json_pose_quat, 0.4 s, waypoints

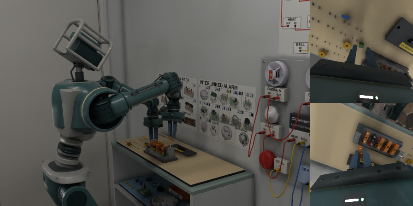R 478 -48 131, -17 -12 -98, -57 82 0, 11. L 484 158 62, 0 0 -100, 25 -97 0, 27. Base. Camera -473 -1561 646, 48 85 -19, 87 -50 -3
{"right": {"position": [0.478, -0.048, 0.131], "rotation": [0.099, 0.296, -0.950, 0.032], "gripper": 0.011}, "left": {"position": [0.484, 0.158, 0.062], "rotation": [0.001, -0.992, -0.127, 0.001], "gripper": 0.027}, "base": [0.000, 0.000, 0.000]}

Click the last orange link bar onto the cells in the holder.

{"right": {"position": [0.441, -0.026, 0.124], "rotation": [0.116, 0.046, -0.992, 0.002], "gripper": 0.000}}
